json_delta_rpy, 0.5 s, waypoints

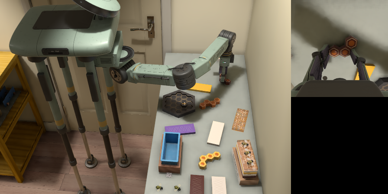R 756 123 30, 0 0 -100, -13 -99 0, 61. Base. Camera 506 -1365 1242, -9 73 -68, 100 7 -6

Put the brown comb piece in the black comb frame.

{"arm": {"position": {"x": -44.9, "y": -26.4, "z": 38.9}, "rotation": {"roll": -0.2, "pitch": 0.5, "yaw": -8.4}, "grip": 0.46}, "base": {"forward": -0.2, "left": -0.2, "turn_left": 0.0}}
